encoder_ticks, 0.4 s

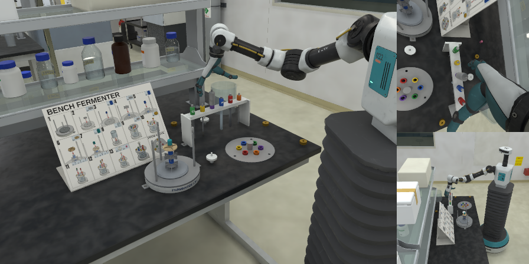R joints 27 55 84 50 -105 5, 402 -559 219, -46 7 -88, 86 -18 -47, 96, tips 15 -36 106, 21 130 107, 4 130 109, -13 131 104, -31 125 83. Torso joints 448. Base. Camera 567 758 710, -5 -88 -46, -100 7 -4
2355,2675,3009,2619,857,2107,96,15,-36,106,21,130,107,4,130,109,-13,131,104,-31,125,83,448,0,0,2048

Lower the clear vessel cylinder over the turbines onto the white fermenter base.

2277,2780,2915,2649,901,2188,96,15,-36,106,21,130,107,4,130,109,-13,131,104,-31,124,84,448,0,0,2048
